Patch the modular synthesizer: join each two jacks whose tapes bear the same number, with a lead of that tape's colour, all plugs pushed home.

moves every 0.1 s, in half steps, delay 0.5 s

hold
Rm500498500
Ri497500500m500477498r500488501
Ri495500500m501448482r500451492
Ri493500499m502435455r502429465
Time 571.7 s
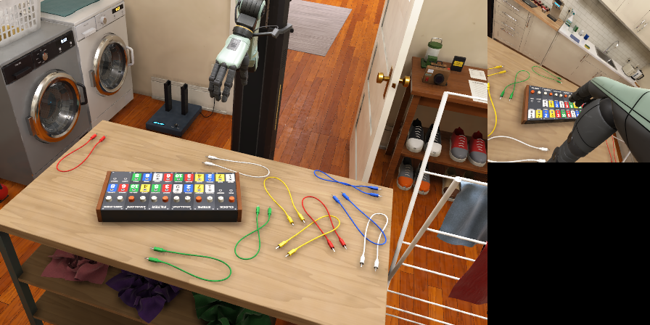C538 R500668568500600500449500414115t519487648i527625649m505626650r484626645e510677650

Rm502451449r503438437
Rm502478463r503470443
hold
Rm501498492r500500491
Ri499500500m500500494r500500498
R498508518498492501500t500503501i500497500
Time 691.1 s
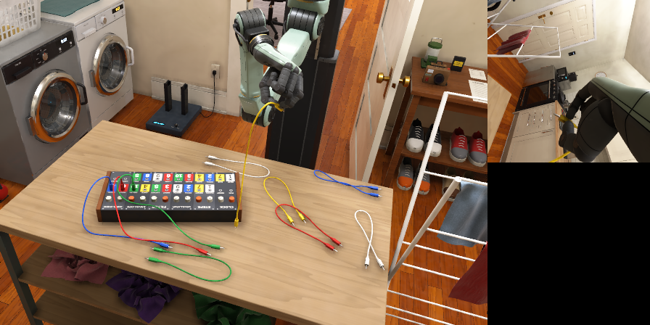C538 R528640486487573433579467448000t523543629i526566631m508554576r486552568e522684564

Rt501509496
Rt501508496i501493496
hold
Rm500500501r500500501
hold
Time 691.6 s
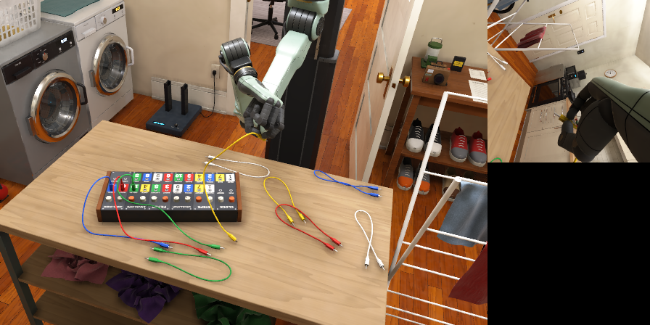C538 R519662489486577438579471447000t524542629i525566631m508554575r486552567e521698575

hold
hold
hold
hold
hold
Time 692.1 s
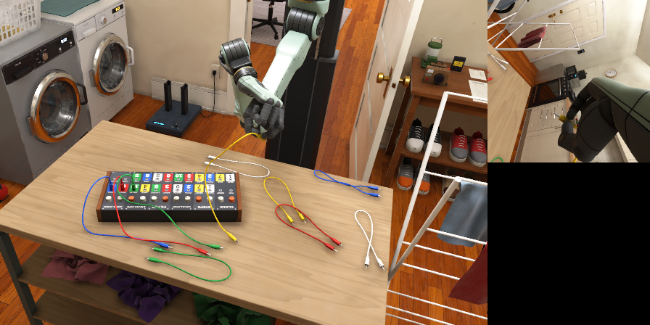C538 R519662489486577438579471446000t524542629i525566631m508554575r486552567e521699575

R462532507509502501500
R420562515516504502500
R395568518516504502500t500508496
R390556520515504500500t501510495i502491495
R386546521516504502500t501512494i502490494
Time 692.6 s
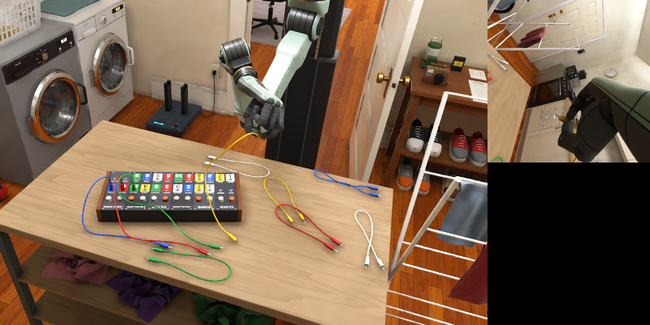C538 R519662489486577438579471446000t524542629i525566631m508554576r486552568e521699575

R385540520517504504500t501513493i502488493
R385540520519504503500t501515492i502487492
R385542520518504502500t501516491i503485491
R387546519516504502500t502517490
R391552517516502502500t502517491i502484490
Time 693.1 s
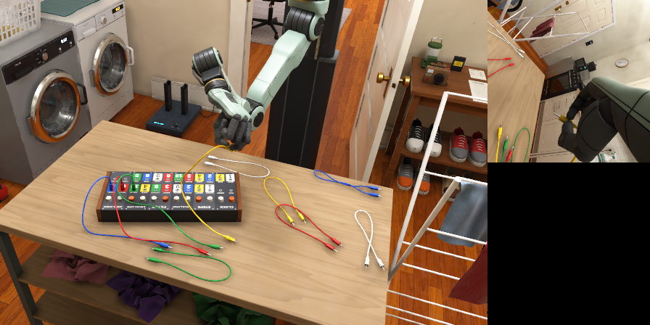C538 R495677493484585449578479441000t524542629i525566631m508554576r486552568e513699580

R397560517514502503500
R405564516512504504500
R417564513512504502500
R431558510510502503500
R435554511506502504500
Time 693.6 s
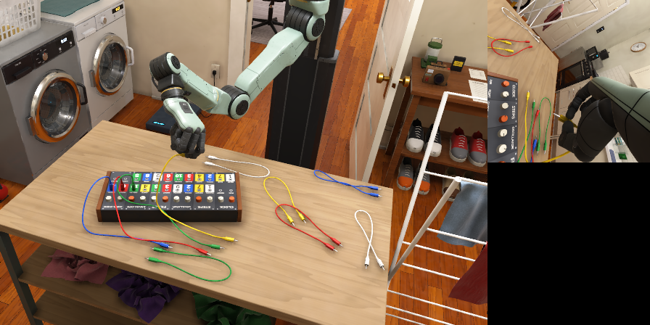C538 R463690499482591464576490436000t524543629i526566631m508554576r486552568e500689584

R441556513497502510500
R447558519489502515500
R469546521482502520500
R492528518478502521500t501515491i503486491
R503522518477500522500t501516491i503485491
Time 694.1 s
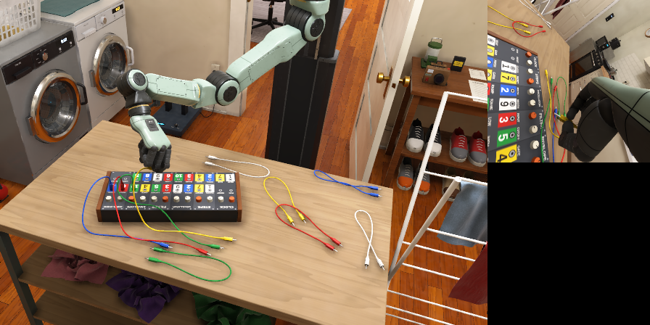C538 R440708504481595475576498435000t524543629i525566631m508554576r486552568e490677586

R503524518475500523500t501513493i503487493m500500499r500500499
R503528518472500526500t501512494i502489493
R503530518472500526500i500488493
R504526516476500520500t502514492i498487491
R502516510484500513500
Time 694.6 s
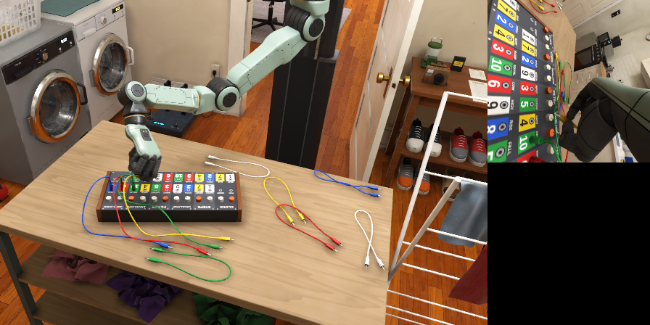C538 R430719509467587463575500434000t524543629i525566631m508554576r486552568e490687593

R499508503492500507500t502509495i502491494
Rt501508496i502493496
R500500500
hold
hold
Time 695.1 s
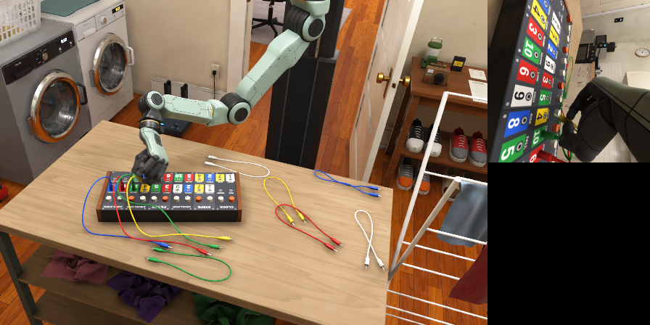C538 R430725513450567444575500434000t523543629i525566631m508554575r486552567e502708605

hold
hold
hold
R503502503487500510500
R507504506472500522500
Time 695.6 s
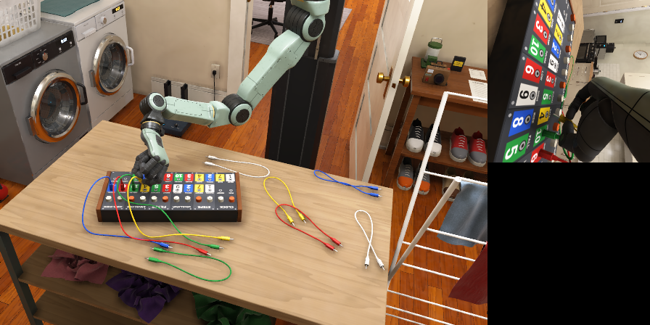C538 R430726513449564443575500434000t523543629i526566631m508554575r486552567e503710607

R507508508467500526500i501492495m500500501r500500501
R506506509465500527500
R507508508465500527500
R507510508468500523500t501509495i501491494
R504510505480500514500t501509496i500492495
R501510504t501508496
R500510500
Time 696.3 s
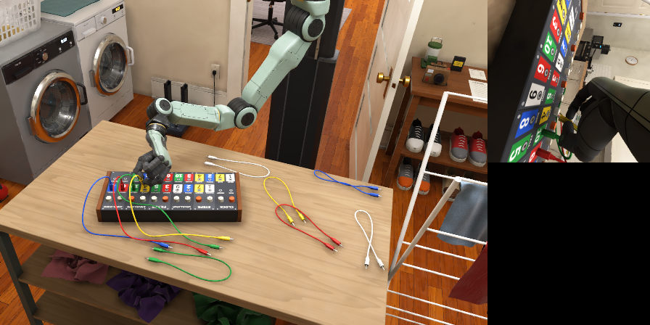C538 R430726513443551435575499434000t523543629i526566631m508554575r486552567e510717612

R500510500
R500508500
R500508500
hold
hold
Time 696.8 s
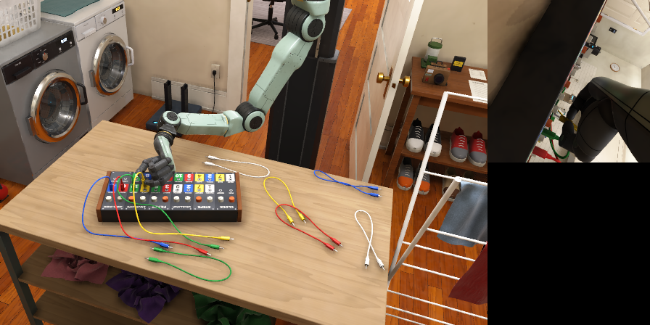C538 R431727514436522426575497434000t523542629i525566631m508554576r486552568e517724618

Rt502510496i502491495
Rt502511495i502489494
Rt502513493i503488492
Rt502515492i503486491
Rt503519489i504482488
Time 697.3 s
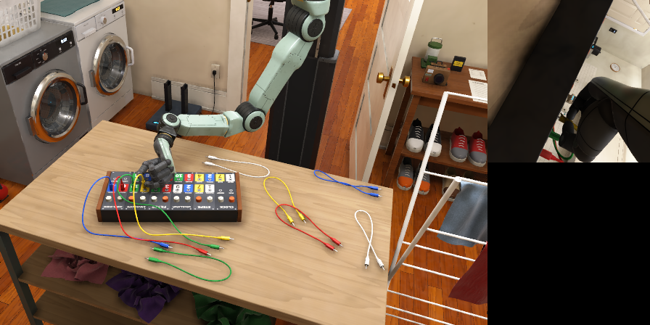C538 R431729515436522426575497434000t523542629i525566631m508554576r486552568e517724618

R501506502t504524486i503477483
R503506503t505524485
R503512501t505526484i506476482
R502518499
R502522499
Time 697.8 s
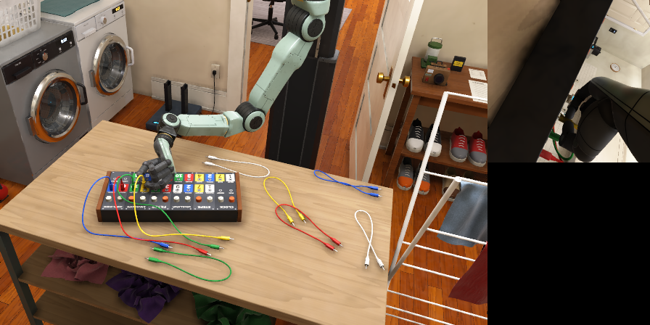C538 R431729514436522426575497434000t523543629i528567631m508554576r486552568e517724618

R500524500
R500526500
R501526497
hold
R502520499
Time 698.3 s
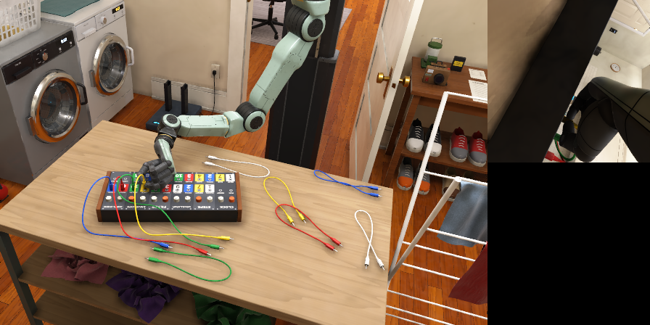C538 R431730515436522426575497434000t522543629i525566631m508554576r486552568e518724619

hold
hold
R502508499t503513493i503486492
R502500499t501500500i500499500
R500498500t500499500i500501500
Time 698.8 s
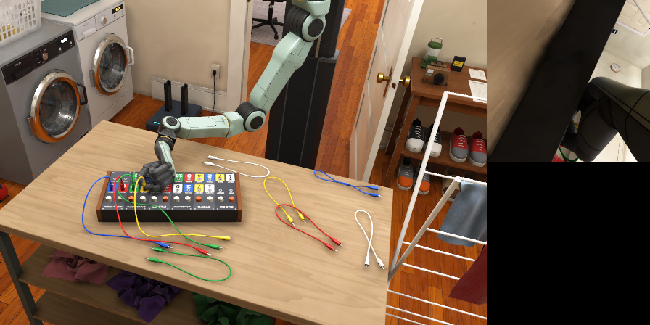C538 R431732515436522426575497434000t521544629i524567632m508554576r486552568e518724619

R500498500498500501500
R500500500t500499500i500501500
Rt500499500i500501500
Rt500495499i499505499m500500501r500500501
Rt501491500i499511499m500499506r500498505
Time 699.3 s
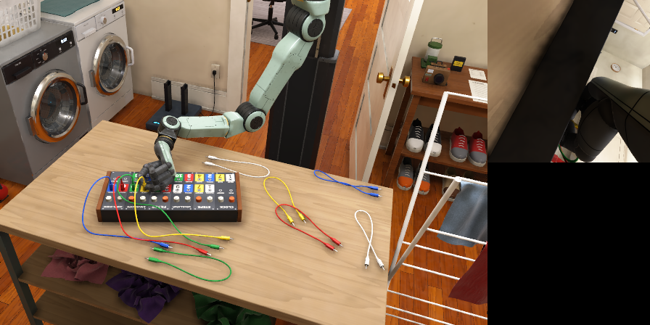C538 R431732515436523426575497434000t521544629i524567632m508554576r486552568e518724619

Rt501491500i499511498m500500507r500497508
Rt500495500i499506499m500500507r500497508
Rt500499500m500500507r500499506
Rm500499506r500500504
R500498500m500499505r500500503
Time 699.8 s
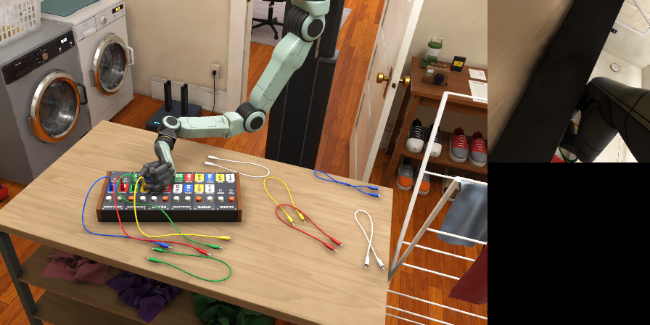C538 R431732515436522426575497434001t521541629i524570632m508554576r486552568e518725619

Rm500500502
R503496503m500500501
R516480518
R527460530
R530448521502502493500
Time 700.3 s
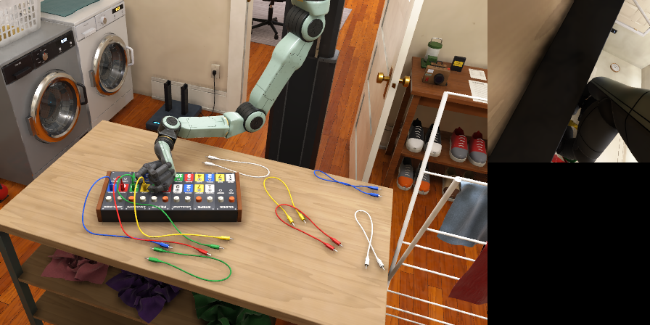C538 R431732515436522426575497434013t522534628i523579630m508553587r486549578e518724619

R527448498504504483500
R518466465508508471500
R510490438512512459500
R507500431513518452500
R507500435512524450500
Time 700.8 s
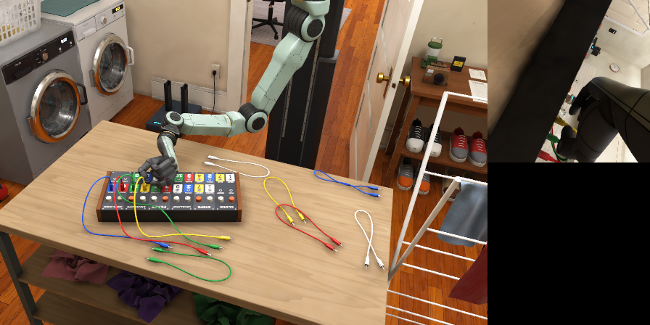C538 R434727518436522426575497434013t522534629i523579630m508553589r486549579e521726621

R507498441510528449500
R506498444508530450500
R505500447507532452500
R503502447504536451500
R503502447502538452500
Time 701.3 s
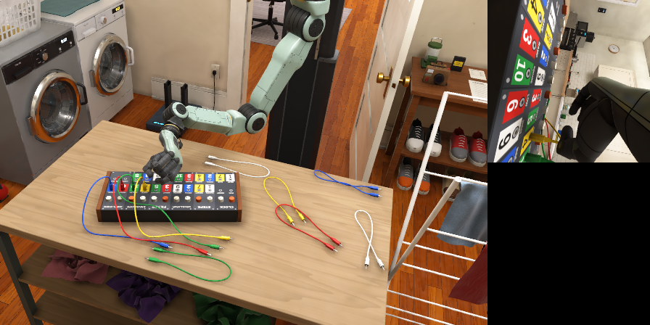C538 R439721509440547435565481426013t522534629i523579630m508553589r486549579e518723614

R503500447501540454500
R504500449499542455500
R504502449496542458500
R505504447495544461500
R505504447495544461500
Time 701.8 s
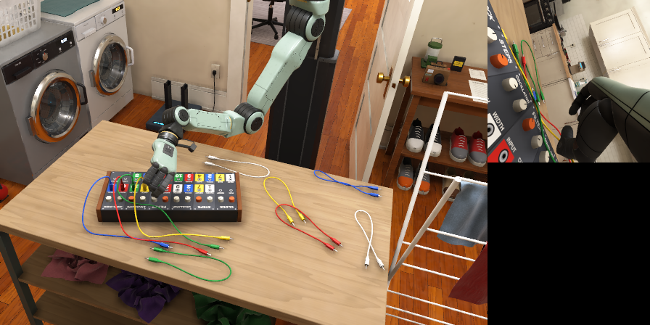C538 R441722494454577456526465410013t522534629i523579630m508553589r486549579e515715601

R504504445494544464500
R505506442495546465500
R507506441496542467500
R505504442500536472500
R504504449504530477500
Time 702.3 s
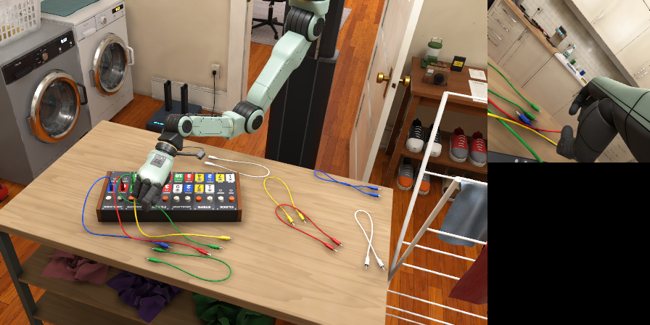C538 R443724480476592469474463411013t522534629i523579630m508553589r486549579e514706589

R504504460508522482500
R502502473507512486500
R501498487504506494500
R501500497
hold
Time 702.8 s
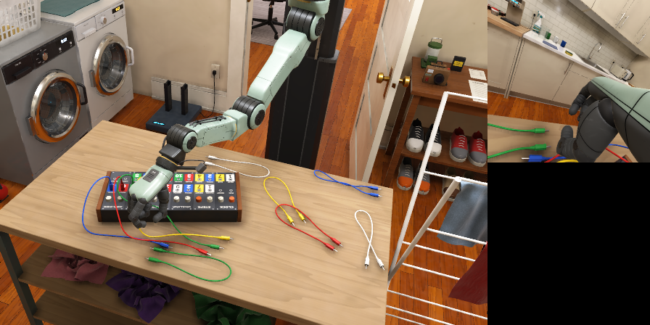C538 R445725465496596471432476430013t522534629i523579630m508553589r486549579e513692574

hold
R500504500
R501514502e498514501
R501530502e498528501
R500544500e498536501
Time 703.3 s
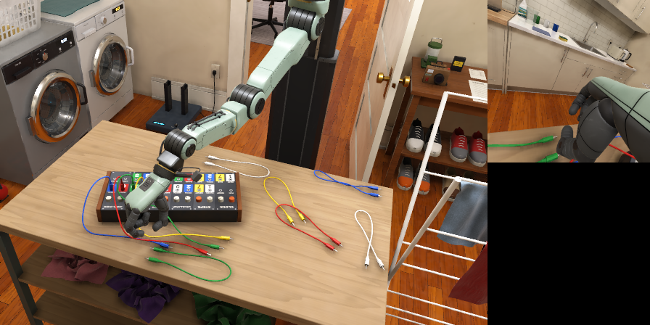C538 R446725458503597476423487438013t522534629i523579630m508553589r486549579e512678566

R499544498e498536501
R500538500e498536501
R500532500e498534501
R500532500e498536501
R500530500e498538501
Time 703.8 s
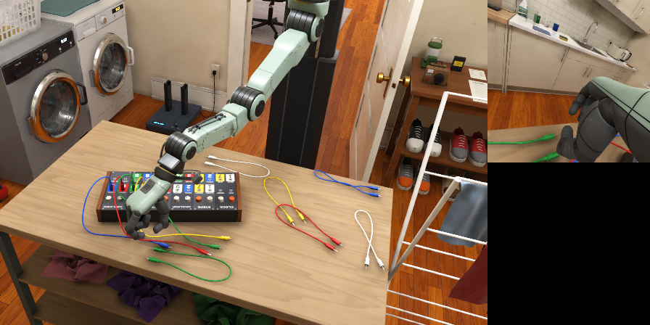C538 R446728459503597476423487438013t522534629i523579630m508553589r486549579e512681567

R500518500e498530501
hold
hold
R501498502
hold
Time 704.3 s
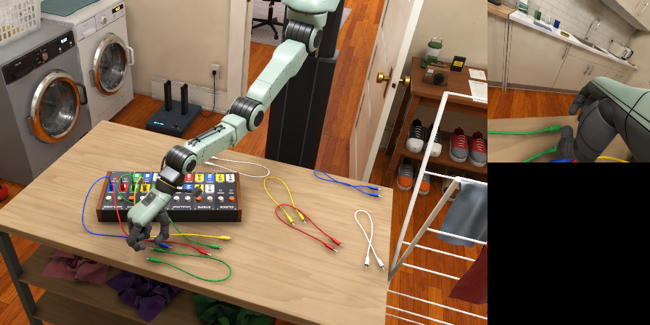C538 R446740458503597476423487438013t522534629i523579630m508553589r486549579e512691566

hold
R503510492500498500500
R505520481
R507526474500496500500
R509526479
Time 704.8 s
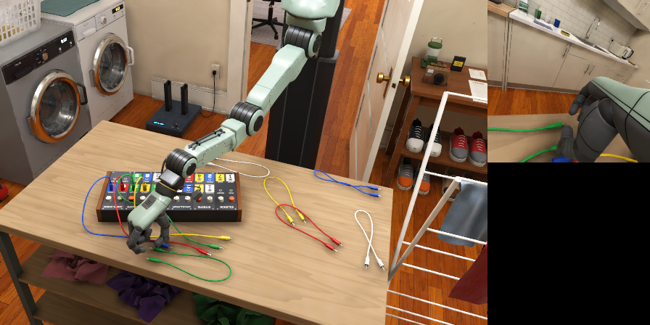C538 R446742459503597476423487438013t522534629i523579630m508553589r486549579e512695567

R510524487
R506520493
R504516499e493436481
R503510501e495458487
R503508501
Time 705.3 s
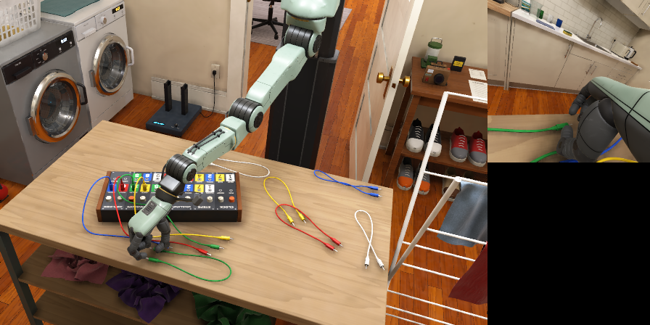C538 R447745456503597476423487437013t522534629i523579630m508553589r486549579e511688564

hold
hold
Rt500502500i500498500
Rt500504500i500495500
hold
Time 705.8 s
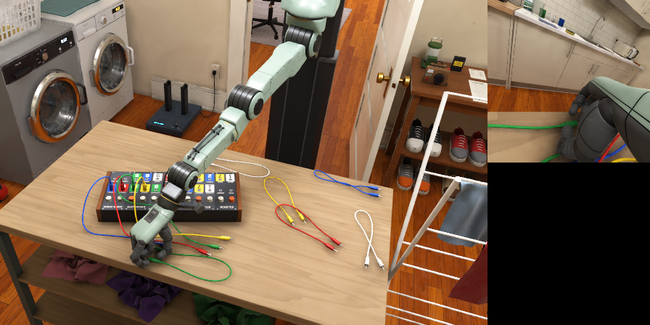C538 R449750453504597476424487436013t522534628i523579630m508553589r486549579e510675560

Ri501495500
Ri501495500
Rt500502500i501495500
Rt500503500i500495500
Ri500495500
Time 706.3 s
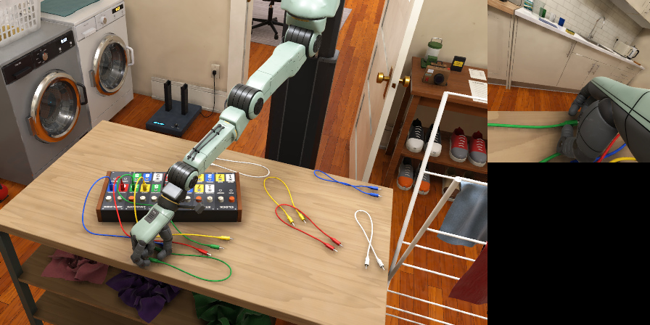C538 R449750453504597476424487436009t522536628i523577630m508553589r486549579e510675560

Rt499504500i500495500
Rt499499500i500498500
Rt500506498i501495498m500500499r500500499
Rt501512495i502489494m500500496r500500497
Rt502518491i503484490r500500496
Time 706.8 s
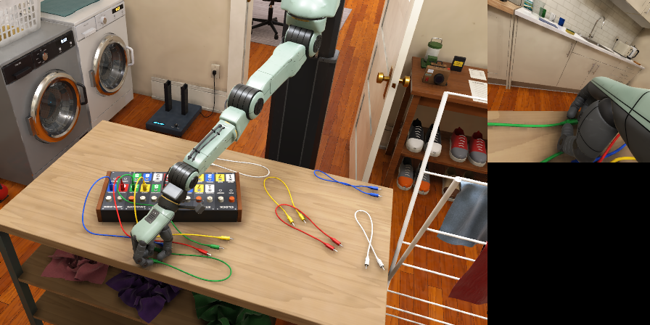C538 R449750453504597476424487436004t523538629i524570631m508553589r486549579e510675560

R498506501t501517492m500500496
Ri503484490m500500496r500500497
Rt501516492m500500496r500500497
R500506500m500500496r500500497
Rm500500496r500501497
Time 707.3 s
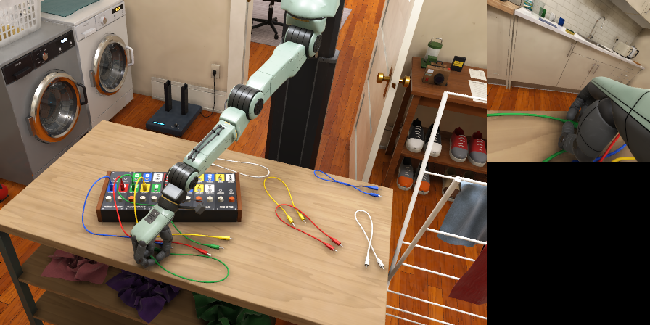C538 R449750453504597476424487436000t523541628i525566631m508553588r486549578e510675560

Rr500501497
Rm500500497r500501497
hold
Rm500501497r500501497
hold
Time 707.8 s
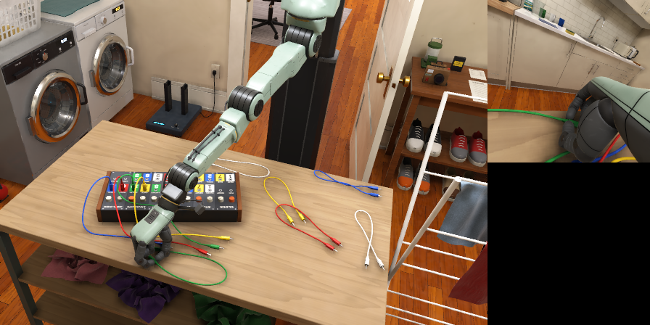C538 R449751453503597476424487436000t523543628i526566631m508553581r486549573e510676560

hold
R499490498e504532505
R500478500502500499500e508554510
R503472501t501515493i502485491r500501500
R514476503505502496500t501510495i501489494m500501499r500502499
R540486504515506490500t501507497i501492496
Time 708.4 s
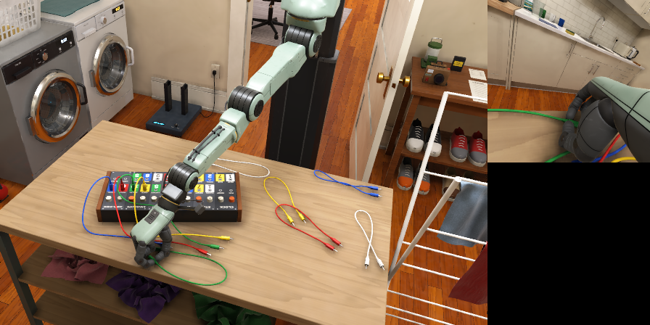C538 R449751453503597476424487436000t523543628i526566631m508554576r486550568e510677560

R553496498520508490500t501508496i502491495
R540504497509506496500t501510495i502489494m500500501
R525504497497506503500t501512494i502488493m500499501r500499500
R518510502491506506500t501514493i502486491
R516504502490504506500t501515492i502485490
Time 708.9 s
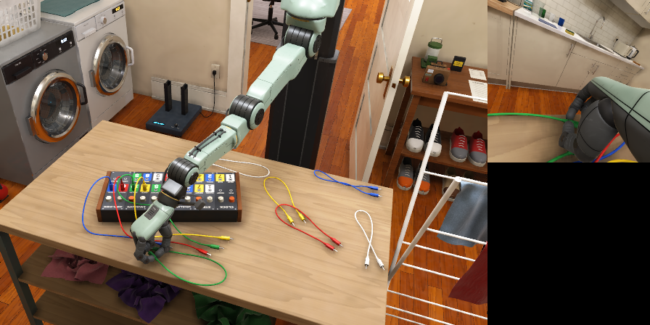C538 R450746454505597478423489437000t523543628i525566631m508554575r486552567e512685562

R519500510487502505500t502517491i501484489
R517494517485502506500t502514493i501485491
R517494521486502508500t502512494i500487492
R514494520486502508500t503514493i502486491
R516496519487502505500t503516491i504484489
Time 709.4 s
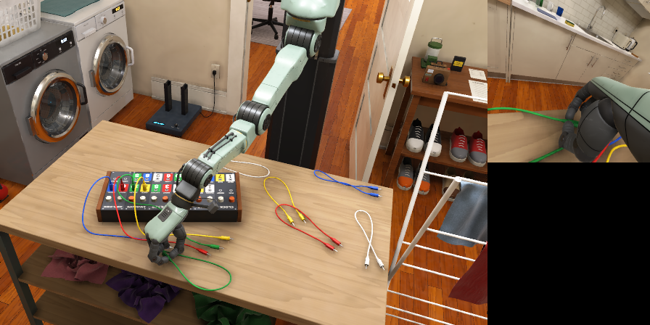C538 R459746453505598482419494441000t523542628i527566631m508554576r486552567e518692561

R543496526492510501500
R576496534500522494500
R599500538506534489500
R605502536510542487500
R605504536511546489500
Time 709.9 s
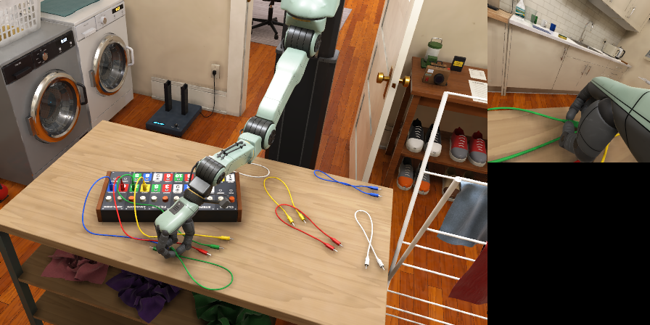C538 R464745457498595469419481445000t522543629i525566631m508554576r486552567e525712571

R602502535512550491500
R603502537512550493500
R605502536512548497500
R604502534509540501500
R601502531506532504500
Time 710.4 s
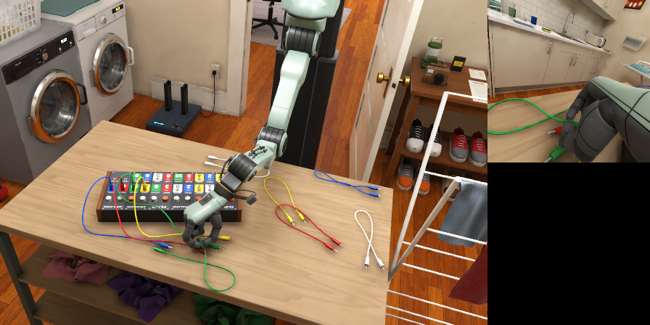C538 R484744466496595469407485466000t523542629i525566631m508554576r486552567e539724575

R585512520504522505500
R566522504503512503500
R543526496t501516491
R523522493t500512494i503488493
R511514496t500507496i502492495m500500499r500501500
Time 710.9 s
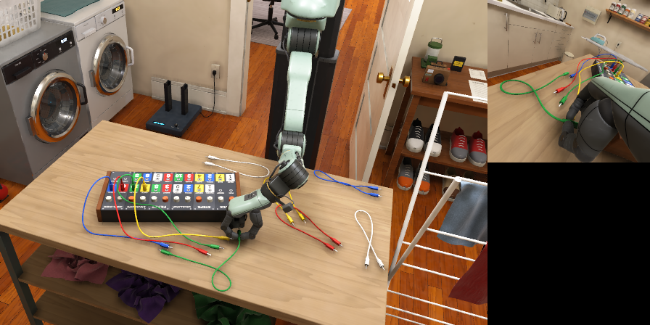C538 R512745477489597479401490508000t523542629i525566631m508554576r486552567e556723571

Rt499507496
hold
Rt501508497m500500501
hold
Rt501509496r500499501
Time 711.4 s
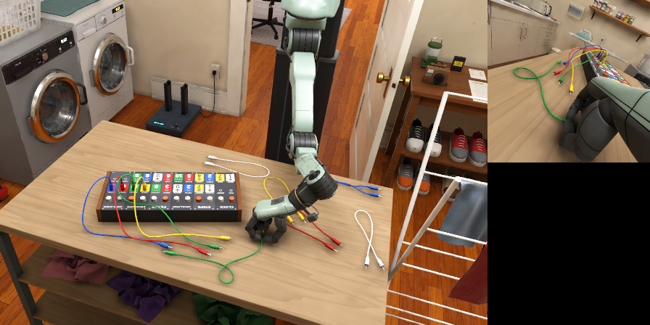C538 R527750479484597482403487518000t523542629i525566631m508554576r486552567e565723570

Ri501491495
Rt501508497i501492496
hold
Rt501510496i501491495
Rt501505498i501495497
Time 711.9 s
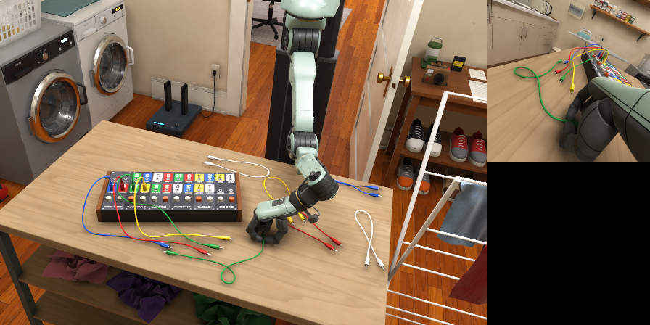C538 R528750478484597482402487518000t522542628i525566631m508554575r486553567e565723570

Rt500499500i500499500
Ri500501500
Rt500499500
Rt500499500i500502500
R500502500t500498500
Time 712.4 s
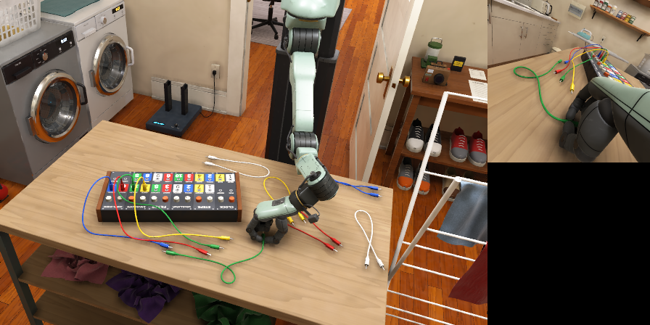C538 R528750479484597482402487518000t522542628i525566631m508554576r486552568e565723570

Rt500494500i500506500m500500501
Rt500490501i499512499m500499506r500498505
Rt500488500m500498509r500497508
Rt500489501i498506499m500498509r500498509
Rt500492501i499501500m500500507r500499507
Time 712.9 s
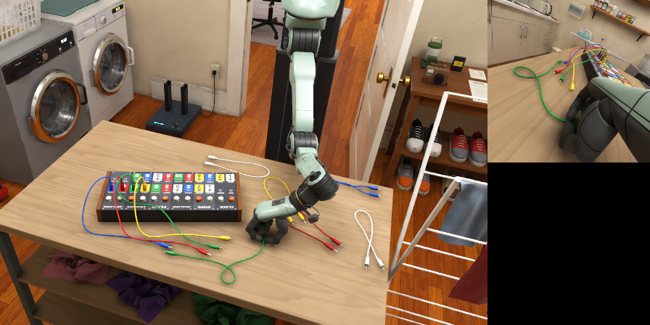C538 R528750479484597482402487518001t522541628i525567631m508554576r486552568e565723570

Rm500501505
Rr500500503
Rt500498501m500500502
Rt500499501
Rt500500501
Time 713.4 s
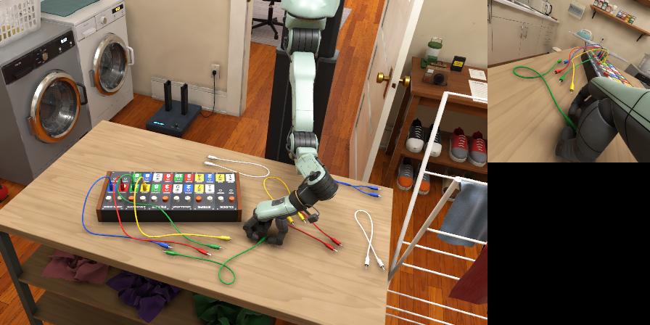C538 R527750479484597482402487518015t522532628i524579630m508552583r486549573e565723570

Rt500500501
Rt500501501
Rt500501501
Rt500501500
R500504500500502500500t500501501
hold
Rt500501501
hold
R497496499
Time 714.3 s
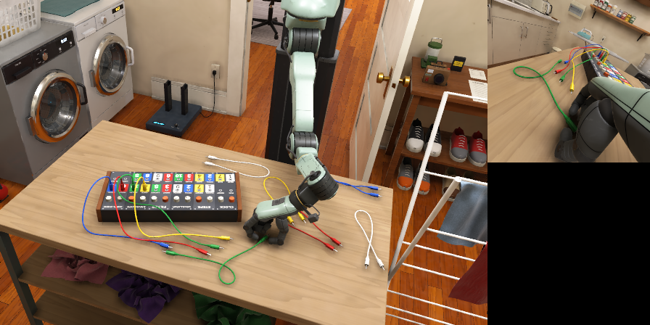C538 R528750479484597482402488518017t522529628i523579630m508552589r486549580e565723570

R497484499
R500472504t500501500
R502466516
R504468526t500502500
R506476532t500502500
R504486526
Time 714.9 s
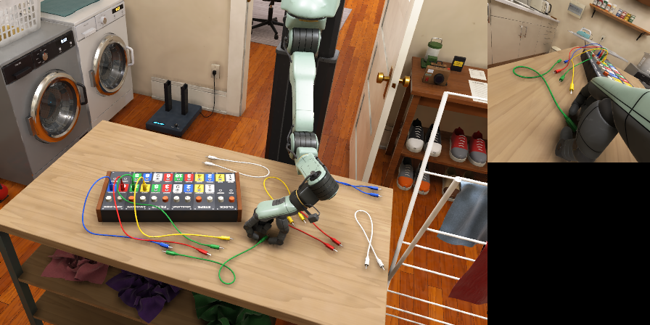C538 R528750479484597482403488519015t522531629i523579630m508552589r486549580e565723570

hold
hold
hold
R500498500
R500484500500498500500
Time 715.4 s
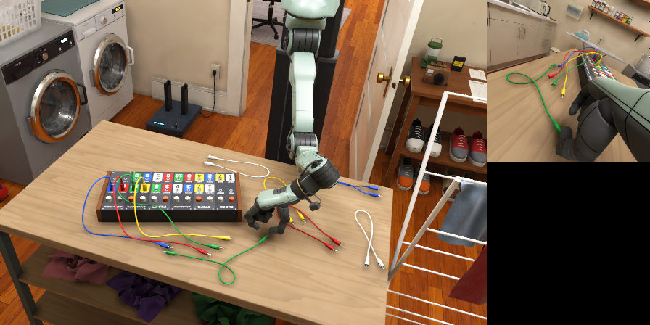C538 R528742484484597482403488519014t523533629i523579631m508552589r486549580e565724572

R499462498501496497500
R497458497506486493500
R494472491510472487500
R491488488515462483500
R491496488517454483500
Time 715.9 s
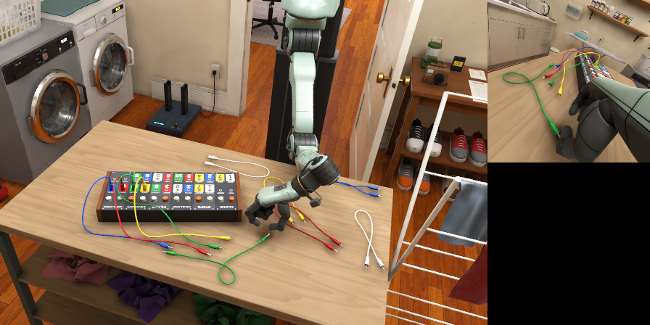C538 R529741485484597482403488519013t523533629i523579631m508552589r486549580e565725572

R494498490517450483500
R496500489515448483500
R494500490513446484500
R494498491512446487500
R496498491511446489500
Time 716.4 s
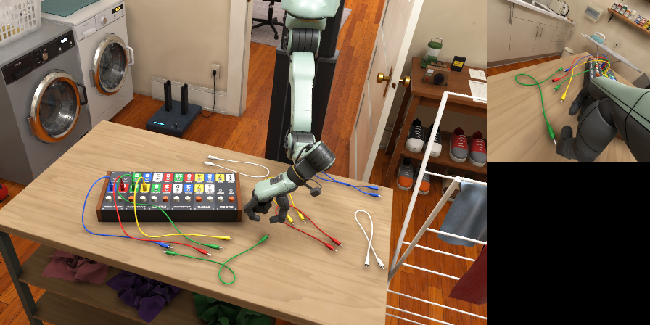C538 R528734484496599487400495499013t523534629i523579630m508552589r486549580e562722570

R496500491509444490500
R496500491507444491500
R497500493505444491500
R499500492503444492500
R497500493501444491500
